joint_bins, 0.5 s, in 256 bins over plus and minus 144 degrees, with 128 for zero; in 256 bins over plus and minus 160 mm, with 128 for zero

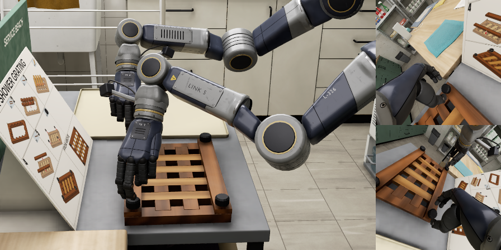R joints 20 59 -37 45 68 -91 -78, 599 -153 957, 0 0 -100, 6 100 0, 38, tips 15 20 124, 24 73 125, 6 74 125, -10 40 66, -22 39 59. L joints 3 55 -47 60 0 -110 97, 598 153 962, -1 0 -100, -34 -94 0, 39, tips 15 -20 124, 24 -74 125, 6 -74 125, -10 -40 66, -22 -39 60. Torso joints 657. Base. Camera 580 1158 1545, -8 -91 -41, -100 8 2

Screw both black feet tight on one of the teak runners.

128 128 128 128 128 128 128 102 128 128 128 128 128 128 128 128 128 128 128 128 128 128 128 128 128 128 127 128 128 129 104 128 128 128 128 128 128 128 128 128 128 128 128 128 128 128 128 128 128 128
